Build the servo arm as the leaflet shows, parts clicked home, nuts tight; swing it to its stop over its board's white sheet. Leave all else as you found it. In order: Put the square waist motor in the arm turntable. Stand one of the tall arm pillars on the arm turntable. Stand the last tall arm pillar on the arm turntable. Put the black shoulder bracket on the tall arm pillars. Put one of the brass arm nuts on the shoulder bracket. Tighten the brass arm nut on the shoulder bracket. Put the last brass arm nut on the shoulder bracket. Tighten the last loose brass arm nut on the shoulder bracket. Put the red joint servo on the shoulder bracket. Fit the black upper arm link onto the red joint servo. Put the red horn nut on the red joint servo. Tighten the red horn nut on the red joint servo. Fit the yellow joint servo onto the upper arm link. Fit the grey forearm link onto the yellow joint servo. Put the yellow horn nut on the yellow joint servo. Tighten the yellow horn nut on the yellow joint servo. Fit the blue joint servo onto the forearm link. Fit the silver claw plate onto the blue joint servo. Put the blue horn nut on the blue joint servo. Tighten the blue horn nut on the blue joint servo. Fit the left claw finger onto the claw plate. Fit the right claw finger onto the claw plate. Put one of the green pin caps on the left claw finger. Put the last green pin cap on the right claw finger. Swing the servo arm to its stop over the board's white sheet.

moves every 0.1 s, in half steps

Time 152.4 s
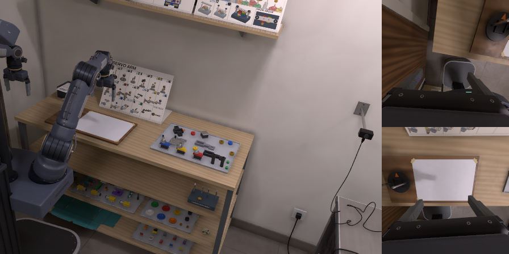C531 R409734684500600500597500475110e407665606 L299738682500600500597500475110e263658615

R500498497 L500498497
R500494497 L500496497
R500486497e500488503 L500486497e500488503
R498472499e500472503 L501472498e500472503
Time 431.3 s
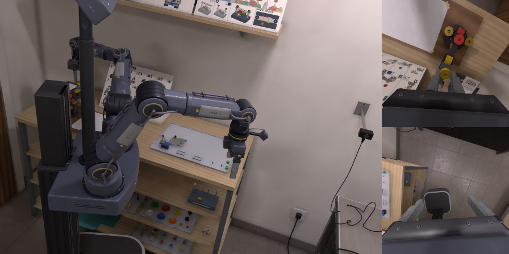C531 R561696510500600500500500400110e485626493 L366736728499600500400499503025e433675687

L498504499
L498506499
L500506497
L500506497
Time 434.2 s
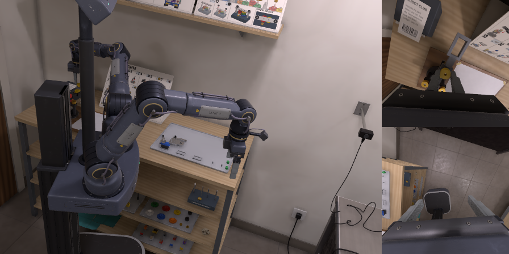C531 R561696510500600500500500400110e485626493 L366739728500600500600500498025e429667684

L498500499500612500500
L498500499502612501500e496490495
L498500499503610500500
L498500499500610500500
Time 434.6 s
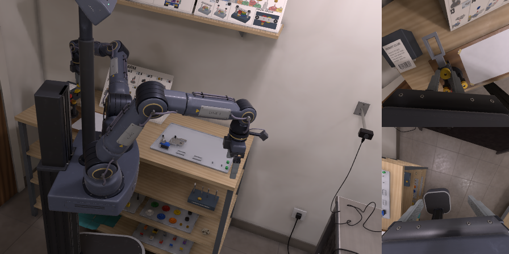C531 R561696510500600500500500400110e485626493 L366739728500600500558500418025e428664682

L498500499500610500500
L500500497500610500500
L500500497501604498514e495492496
L498500499501562498508
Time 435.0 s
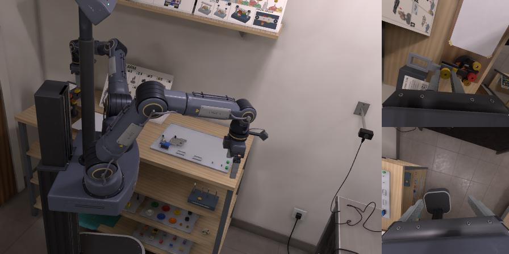C531 R561696510500600500500500400110e485626493 L366739728500600500490500401025e426662681

L498500499500522500500
hold
hold
L500498497
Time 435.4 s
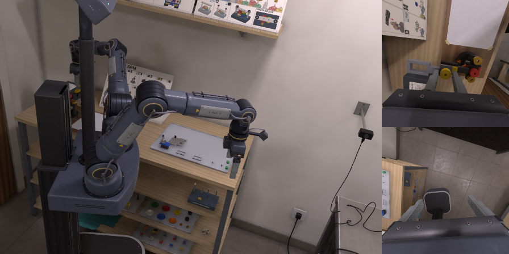C531 R561696510500600500500500400110e485626493 L366739728500600499471499404033e426662681

L500498497502492501500
L498496499502456501500
L498496499501418498500
L500498497501400498500
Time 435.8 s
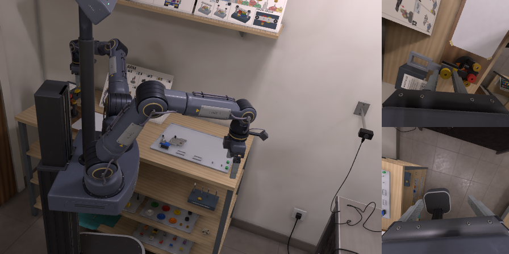C531 R561696510500600500500500400110e485626492 L366739728500600500493500400033e426662681

L500500497500396500500
L500500497498396499500
L498498499500396500500e507518510
L497498498500396500500
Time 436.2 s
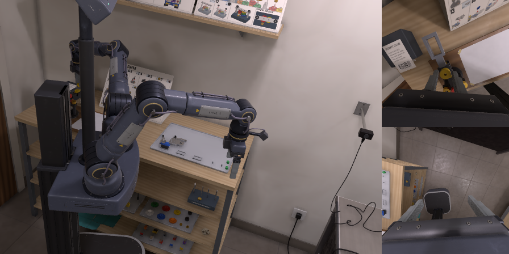C531 R561696510500600500500500400110e485626492 L366739728500600500566500425033e428665683

L500500497500396500500
L500498497500396500500
L500498497500396500500e507514508
L498500499500394500500
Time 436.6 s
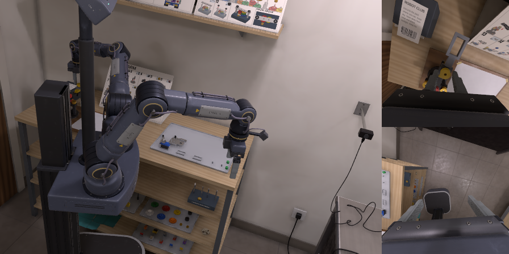C531 R561696510500600500500500400110e485626493 L366739728500600500600500503033e430667684

L498500499500396500500
L500498497501398498500
L500498497501396498500e507516508
L498500499500394500500
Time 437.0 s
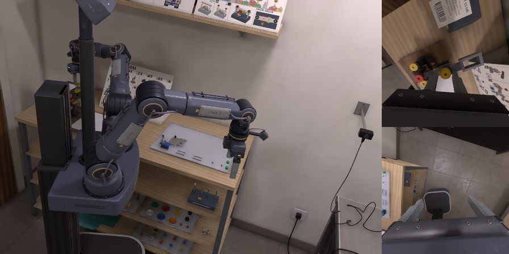C531 R561696510500600500500500400110e485626493 L366739728500600500576500565033e431670685

L498500499500394500500
L500498497500398500500
L500498497500398500500
L498498499500398500500e504516505
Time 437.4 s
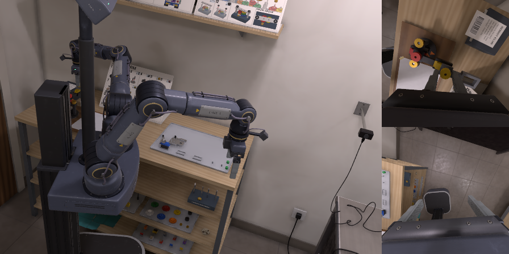C531 R561696510500600500500500400110e485626492 L366739728500600500498500600033e432672686

L498498499500394500500
L498500499500394500500
L498500499502396501500
L500498497502396501500e506512505
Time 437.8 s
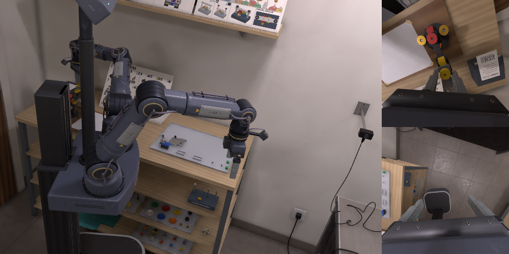C531 R561696510500600500500500400110e485626492 L366739728500600500427500568033e432674687

L500498497500398500500
L498498499501396498500
L497498498500394500500
L498498496500396500500e502514504
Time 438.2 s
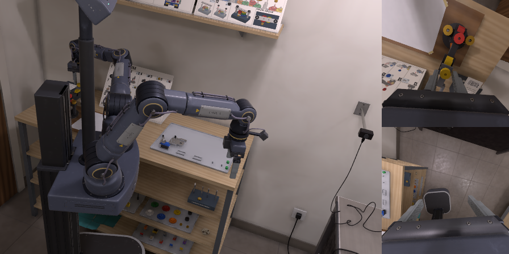C531 R561696510500600500500500400110e485626493 L366739728500600500400500497033e433676688

L498500499500404500500
L500500500500440500500
L498498499500480500500
L500498497
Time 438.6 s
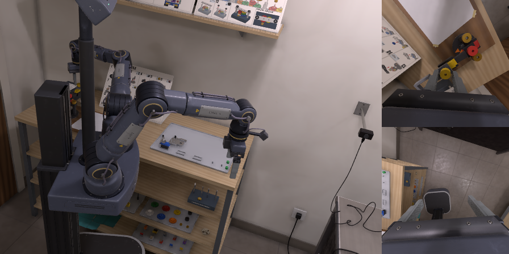C531 R561696510500600500500500400110e485626493 L366739728500600500412500453033e433678688

L500498497500500500481
hold
hold
hold
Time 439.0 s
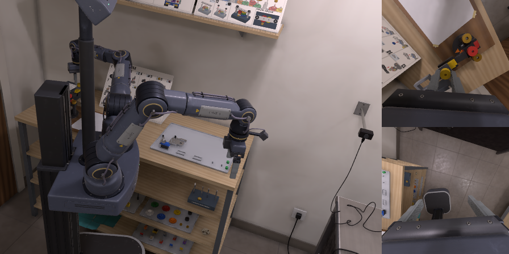C531 R561696510500600500500500400110e485626493 L366739728500600499412500452026e433678688

hold
hold
L498498499502544501500
L498498499500588500500
L498498499500602500500e498496499
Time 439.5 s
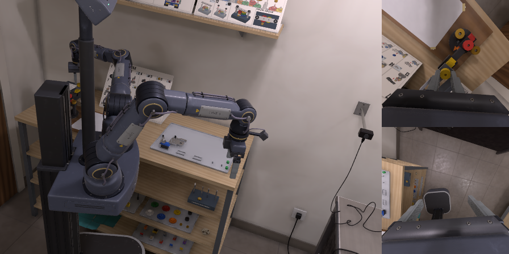C531 R561696510500600500500500400110e485626493 L366739728500600499401500483025e433677688

L498498499501602498500
L498498499500604500500
L498498499500604500500
L500498497501604498500e498494499
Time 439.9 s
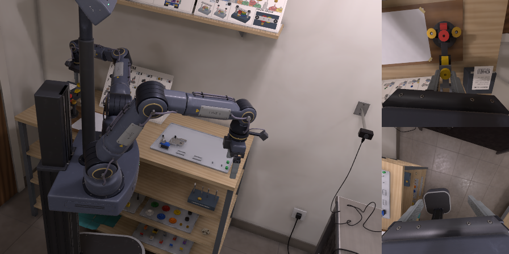C531 R561696510500600500500500400110e485626493 L366739728500600499413500549025e432675687

L498498499501602498500
L498500499500604500500
L500498497500606500500
L500498497500606500500e500492497
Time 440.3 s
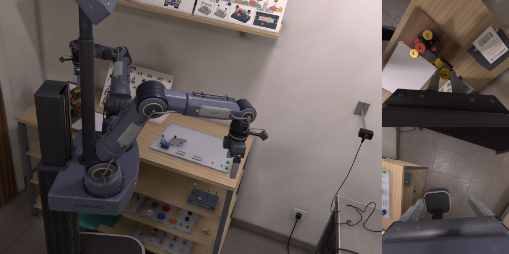C531 R561696510500600500500500400110e485626492 L366739728500600500483500599025e432673686

L498500499500602500500
L498500499500602500500
L500498497500604500500
L500498497501606498500e495492496
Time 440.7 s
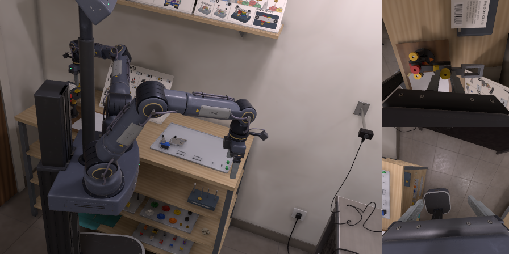C531 R561696510500600500500500400110e485626493 L366739728499600500557501582025e431670686

L498500499501604498500
L498500499500604500500
L500500497500604500500
L500500497500604500500
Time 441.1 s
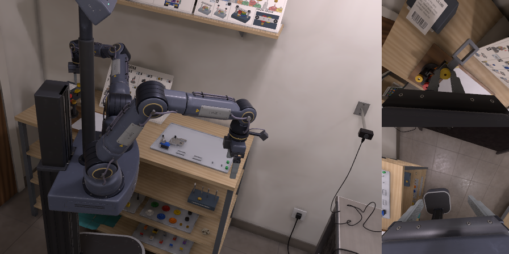C531 R561696510500600500500500400110e485626493 L366739728500600500599500517025e430668684

L500500497500602500500e495492496
L498500499500602500500
L498500499500604500500
L498500499500606500500
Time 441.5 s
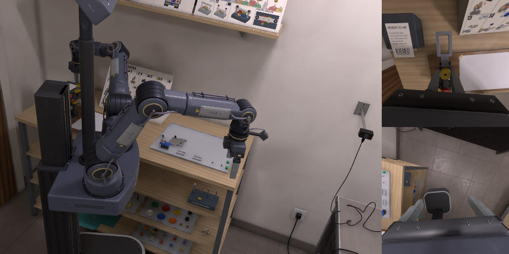C531 R561696510500600500500500400110e485626493 L366739728500600500582500443025e428666683

L500500497500604500500e495492496
L498500499500606500500
L498500499501606498500
L498500499501604498500
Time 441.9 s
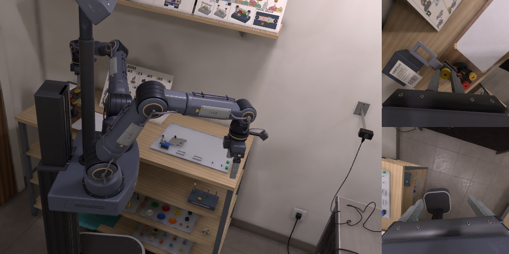C531 R561696510500600500500500400110e485626493 L366739728500600500517500402025e426663682

L498500499502596501514
L500500497502560501508
L498500499500522500500
hold
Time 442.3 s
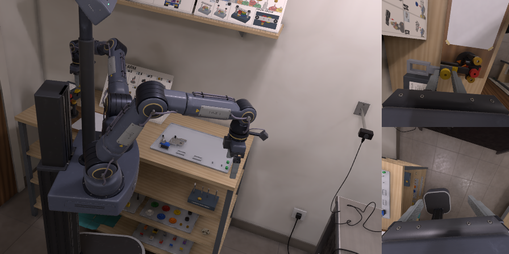C531 R561696510500600500500500400110e485626493 L366739728500600500471500404033e425662681

L497498498501492498500e505506504
L498496496503456500500
L500498497500418500500
L501498498500400500500
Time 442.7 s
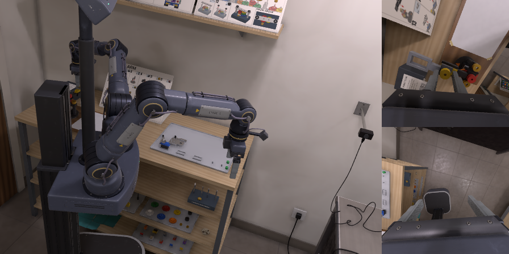C531 R561696510500600500500500400110e485626492 L366739728500600500503500400033e427663682

L498498499500396500500
L498498499500396500500
L500500497500398500500e510516510
L500500497500398500500
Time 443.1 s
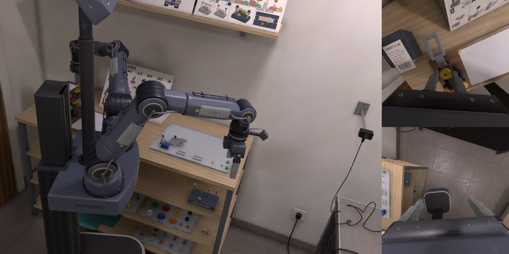C531 R561696510500600500500500400110e485626492 L366739728500600500565500424033e428665683

L498498499500394500500
L498498499500394500500
L500500497500396500500
L500500497500398500500e507516508
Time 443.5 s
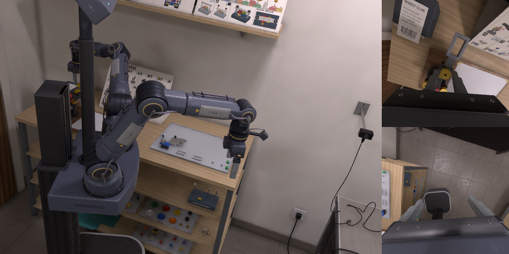C531 R561696510500600500500500400110e485626492 L366739728500600500600500494033e430667684

L498498499501398498500
L498498499501394498500
L500498497500396500500
L500498497500396500500e507516508
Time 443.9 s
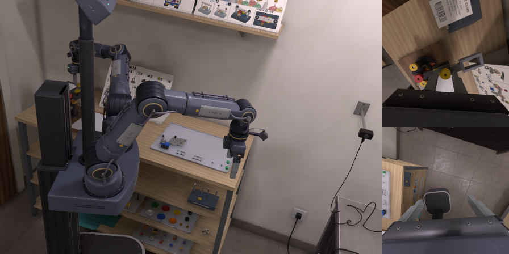C531 R561696510500600500500500400110e485626493 L366739728500600500569500573033e431670685

L498498499500396500500
L498500499500398500500
L498500499500396500500
L500498497500396500500e506514505
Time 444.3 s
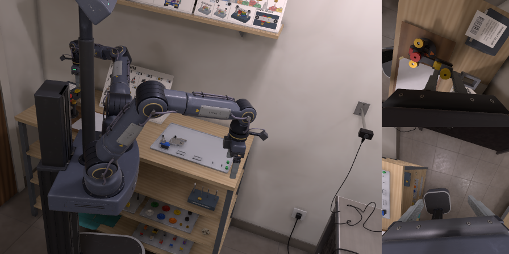C531 R561696510500600500500500400110e485626492 L366739728500600500507500600033e432673686

L500498497500396500500
L500500497500394500500
L498498499502396501500
L498498499502396501500e505510504
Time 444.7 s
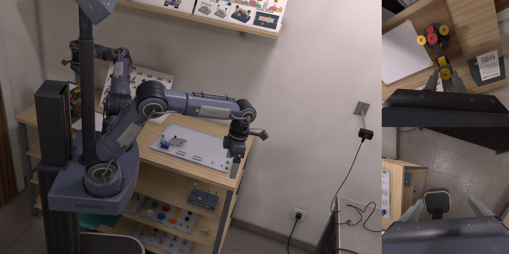C531 R561696510500600500500500400110e485626492 L366739728500600500427500568033e433675687

L498498499500398500500
L498500499501396498500
L498498496500396500500e502512504
L498498496500396500500
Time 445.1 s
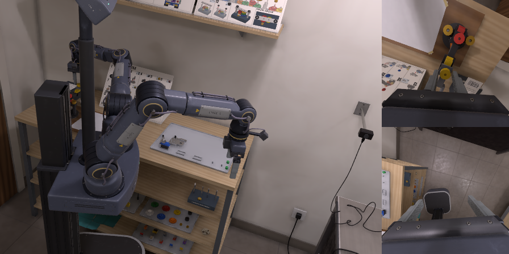C531 R561695510500600500500500400110e485626492 L366739728500600500400500497033e433677688

L498500499500404500500
L498498499500438500500
hold
hold
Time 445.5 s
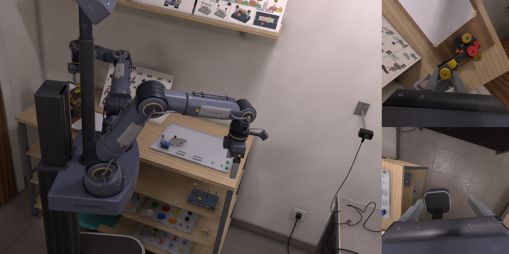C531 R561696510500600500500500400110e485626492 L366739728500600500412500452033e433678688

L500498497500500500481
hold
hold
hold
L498500499
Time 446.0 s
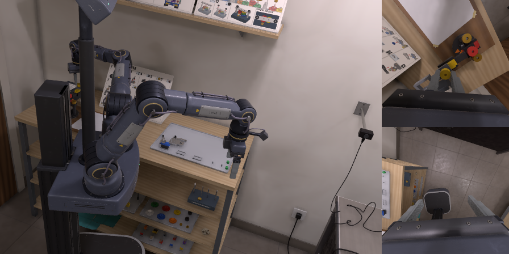C531 R561696510500600500500500400110e485626492 L366739728500600499412500452025e433678688

hold
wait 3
L498500499503544500500e502502501
L498500499503588500500
L498500499500602500500
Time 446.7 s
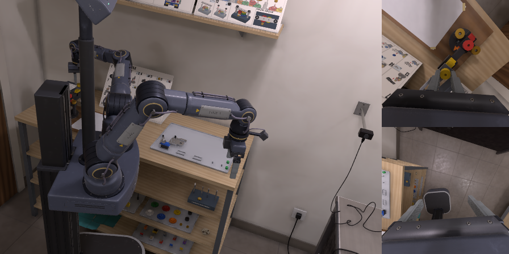C531 R561696510500600500500500400110e485626493 L366739728500600500404500474025e433678688

L498500499500602500500
L498500499500602500500e500494497
L498500499500604500500
L498500499500606500500
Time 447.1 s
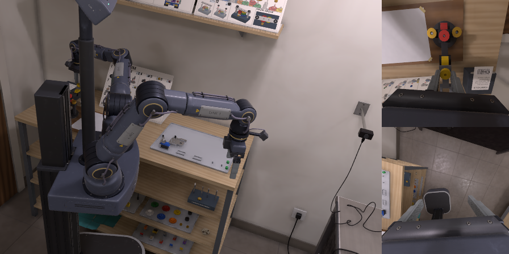C531 R561696510500600500500500400110e485626493 L366739728500600500418500557025e433675687

L498500499501606498500e497494498
L498500499501604498500
L500500497500604500500
L500500497500602500500
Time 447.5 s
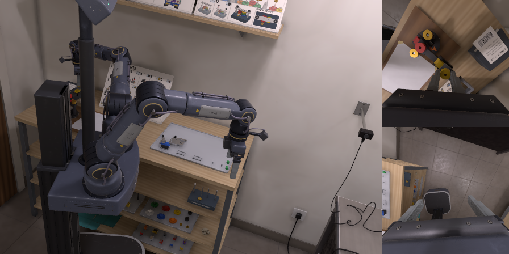C531 R561696510500600500500500400110e485626493 L366739728500600500482500598025e432673687

L500500497500604500500e497492498
L500500497500606500500
L500500497500606500500
L498500499500606500500
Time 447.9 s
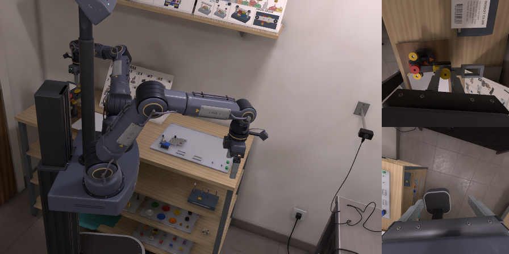C531 R561696510500600500500500400110e485626493 L366739728500600500557500582025e431671686

L500500497500604500500e497492498
L500500497500604500500
L500500497500604500500
L500500497500604500500
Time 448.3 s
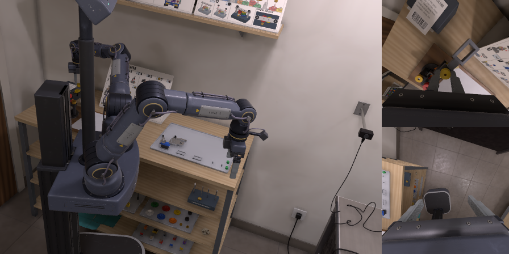C531 R561696510500600500500500400110e485626493 L366739728499600500598501517025e430668685

L500500497500604500500e494494498
L497500498498604499500
L497500498500602500500
L500500497500604500500
